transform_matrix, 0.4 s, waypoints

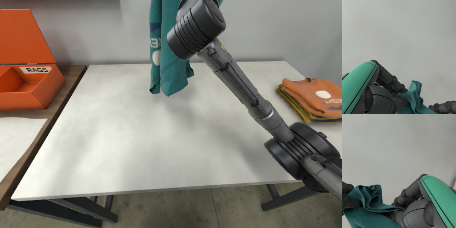R 609 -75 390, 92 39 9, 38 -92 7, 0, tips 16 38 125, 21 52 126, 4 50 126, -13 47 121, -27 49 110. L 606 -47 473, 57 -23 -79, -72 33 -61, 0, tips 15 -38 125, 24 -51 126, 3 -52 125, -12 -47 122, -28 -49 109. Base. Head -4 36. Camera 176 -6 422, 67 -6 -74, -7 -100 1
right matrix: -0.110 0.380 0.918 0.609 0.035 -0.922 0.386 -0.075 0.993 0.075 0.088 0.390; gripper: 0.000; thumb: 0.016 0.038 0.125; index: 0.021 0.052 0.126; middle: 0.004 0.050 0.126; ring: -0.013 0.047 0.121; little: -0.027 0.049 0.110
left matrix: -0.398 -0.722 0.565 0.606 -0.917 0.330 -0.225 -0.047 -0.024 -0.608 -0.793 0.473; gripper: 0.000; thumb: 0.015 -0.038 0.125; index: 0.024 -0.051 0.126; middle: 0.003 -0.052 0.125; ring: -0.012 -0.047 0.122; little: -0.028 -0.049 0.109
base: 0.000 0.000 0.000
head: -0.068 0.630

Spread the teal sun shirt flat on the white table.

right matrix: -0.107 0.383 0.918 0.609 0.035 -0.921 0.388 -0.075 0.994 0.074 0.085 0.390; thumb: 0.017 0.064 0.114; index: 0.020 0.037 0.120; middle: 0.005 0.043 0.122; little: -0.027 0.050 0.110
left matrix: -0.399 -0.722 0.566 0.607 -0.917 0.330 -0.225 -0.047 -0.024 -0.608 -0.793 0.472; thumb: 0.018 -0.061 0.116; index: 0.020 -0.038 0.121; middle: 0.004 -0.045 0.122; little: -0.027 -0.049 0.109
head: -0.073 0.641
